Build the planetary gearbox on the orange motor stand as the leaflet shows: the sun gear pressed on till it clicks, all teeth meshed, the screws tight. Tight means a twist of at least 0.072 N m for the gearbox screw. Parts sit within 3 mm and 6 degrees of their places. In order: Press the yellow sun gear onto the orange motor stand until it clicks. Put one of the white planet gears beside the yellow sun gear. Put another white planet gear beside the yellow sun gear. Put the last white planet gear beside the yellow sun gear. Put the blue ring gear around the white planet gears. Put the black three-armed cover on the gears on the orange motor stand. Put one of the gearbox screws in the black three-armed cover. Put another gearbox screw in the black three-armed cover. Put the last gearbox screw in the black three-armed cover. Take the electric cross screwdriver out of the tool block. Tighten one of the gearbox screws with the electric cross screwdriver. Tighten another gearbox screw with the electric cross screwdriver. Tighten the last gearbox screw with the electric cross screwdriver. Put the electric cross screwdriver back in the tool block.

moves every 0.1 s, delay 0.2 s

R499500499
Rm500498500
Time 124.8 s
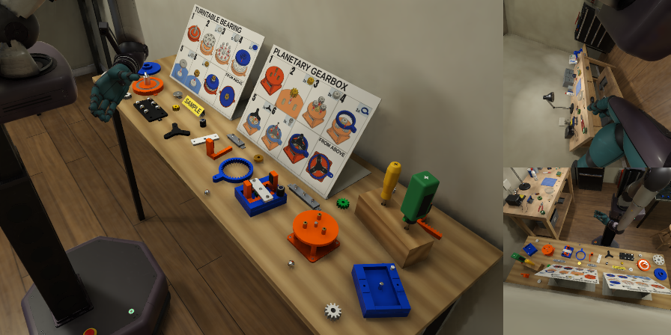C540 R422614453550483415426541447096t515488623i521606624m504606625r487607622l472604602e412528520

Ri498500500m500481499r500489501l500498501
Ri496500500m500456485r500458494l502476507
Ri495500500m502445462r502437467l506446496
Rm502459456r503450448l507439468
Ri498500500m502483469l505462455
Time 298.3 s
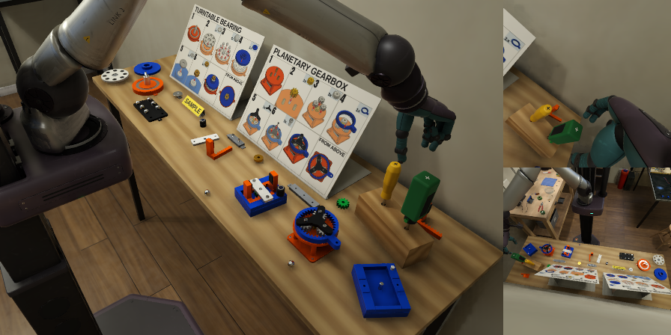C540 R580616403511598487585497552060t515509624i524584625m506584625r490540566l478539559e474526405

hold
hold
hold
hold
hold
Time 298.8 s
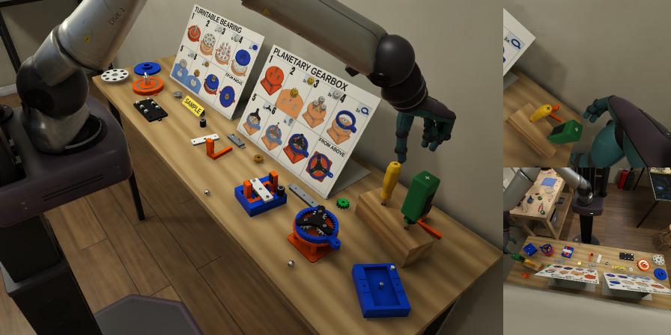C540 R580616404511598487585497552060t515509624i524584625m506584625r490540566l478539559e474526405

done
